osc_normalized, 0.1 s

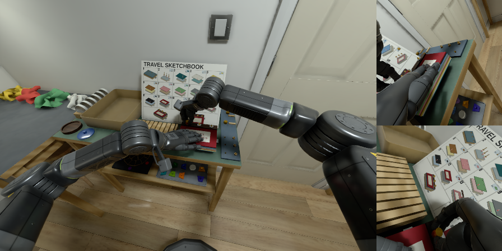R 600 45 877, 1 5 -100, 83 56 3, 8, tips 8 35 123, 24 56 124, 5 60 126, -10 42 56, -22 42 51. L 454 55 832, 9 -8 -99, -67 73 -12, 30, tips 56 -104 75, 27 -143 97, 4 -153 102, -18 -145 98, -40 -123 85. Base. Head 4 33. Camera 172 7 1256, 73 6 -68, 7 -100 -1

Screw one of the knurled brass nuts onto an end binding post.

[0.000, 0.000, 0.000, 0.000, 0.000, 0.000, 1.00, 0.000, 0.000, 0.000, 0.000, 0.000, 0.000, 0.000, 0.000, 0.000, 0.000, 0.000, 0.000, 0.000, 0.000, 0.000, 0.000, 0.000, 0.000, 0.000, 0.000, 0.000, 0.69, 0.000, 0.000, 0.000, 0.000, 0.000, 0.000, 0.000, 0.000, 0.000, 0.000, 0.000, 0.000, 0.000, 0.000, 0.000, 0.000, 0.000, 0.000, 0.000, 0.000]
